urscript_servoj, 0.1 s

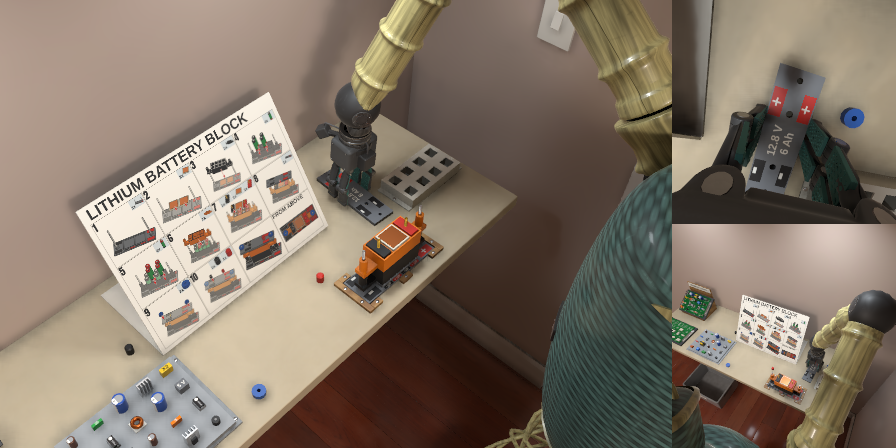R joints 137 18 3 116 -48 -23 57, 671 -310 872, 7 -3 -100, -38 -92 0, 53. Torso joints 644. Camera 238 683 1964, 28 -60 -75, -91 -42 0
servoj([2.3834, 0.3179, 0.0610, 2.0172, -0.8458, -0.3949, 1.0000])
rq_move(133)
set_torso([0.644])

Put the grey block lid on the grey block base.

servoj([2.4256, 0.3247, 0.0678, 2.0303, -0.8275, -0.4296, 1.0111])
rq_move(156)
